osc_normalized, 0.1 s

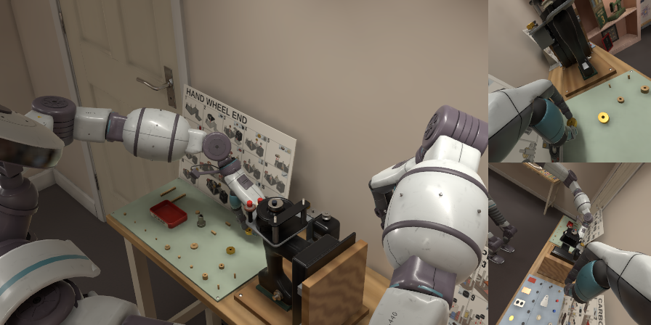R 676 -411 1179, -2 -16 -99, 11 98 -17, 0, tips 21 49 152, 25 66 155, 9 55 85. L 766 121 817, 0 -4 -100, -17 98 -4, 7, tips 21 -39 153, 24 -77 154, 9 -55 80. Base. Camera -111 -908 1948, 53 63 -56, 75 -67 -4

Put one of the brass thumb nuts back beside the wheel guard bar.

[0.000, 0.000, 0.000, 0.000, 0.000, 0.000, 1.00, 0.000, 0.000, 0.000, 0.000, 0.000, 0.000, 0.000, 0.000, 0.000, -0.002, -0.006, 0.140, 0.001, -0.001, -0.021, 1.00, 0.000, 0.000, 0.000, 0.000, 0.000, 0.000, 0.000, 0.000, 0.000, 0.000, 0.000, 0.000]
